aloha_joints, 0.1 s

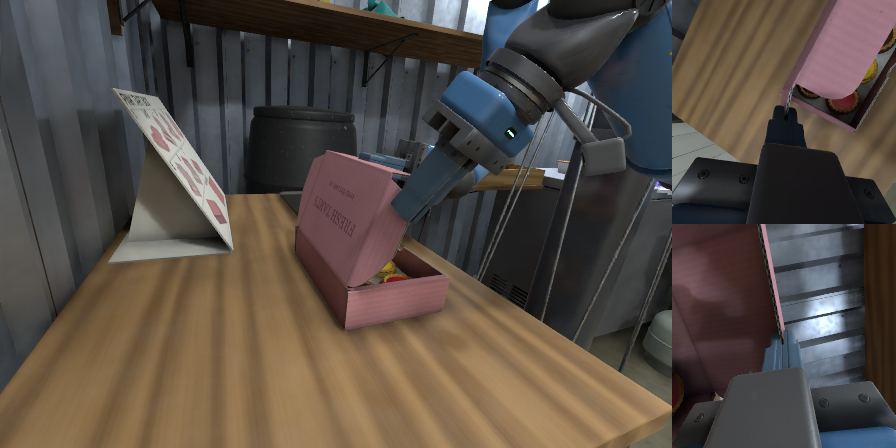R joints -26 -13 100 -119 -26 25, 541 -84 1007, 98 5 17, -17 3 98, 2. L joints -7 19 100 22 -94 -71, 600 69 986, 34 -42 -84, -94 -16 -30, 2. Torso joints 718. Base. Camera 834 295 1068, -51 -80 -32, -85 52 7
[-0.119, 0.331, 1.750, 0.387, -1.648, -1.244, 0.02, -0.460, -0.228, 1.752, -2.072, -0.461, 0.436, 0.02, 0.718, 0.000, 0.000, 0.000]

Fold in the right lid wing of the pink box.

[-0.119, 0.329, 1.752, 0.386, -1.649, -1.248, 0.00, -0.464, -0.242, 1.848, -1.668, -0.422, 0.058, 0.44, 0.718, 0.000, 0.000, 0.000]
